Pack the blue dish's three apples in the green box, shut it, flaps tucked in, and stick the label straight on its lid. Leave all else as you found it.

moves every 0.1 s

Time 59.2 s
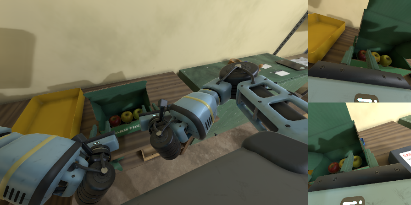C546 R491586329472533590596503528038e567549323 L446593306465526590593499537039e400537265 E480546

R499467514487501487500e511466500 L539499494491508513500
R502467517487498486500e517465497 L537499497491509513500
R509469518488495487500e528469494 L535498498491509513500
R515473519489491490500e540474490 L534497498491509513500
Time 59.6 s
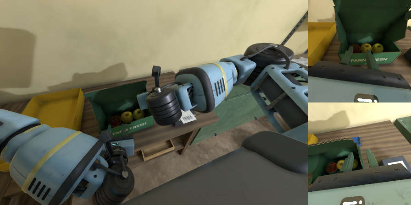C546 R493572336477553581594489533038e575536322 L462593305471532590595521523039e413535272 E480546

R522482519491487493500 L532497499491509512500
R527489519493484496500 L530496499491510512500e521485505
R530495517495483499500 L527494500492511512500e521480503
R531501515497482501462 L525493501492511512488
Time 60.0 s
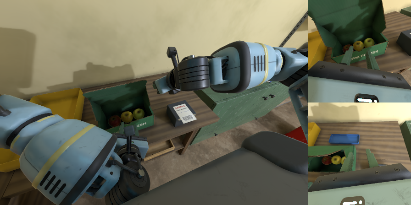C546 R503568343465562570584489552038e599532313 L473591304477539589592538507039e423528274 E480546

R528505514498482502500 L523492502491511512500
R523508513498482502500 L522490502491511511500
R515510513498481501500 L519489503492511511500
R509511514498481500500 L516488504492512511500
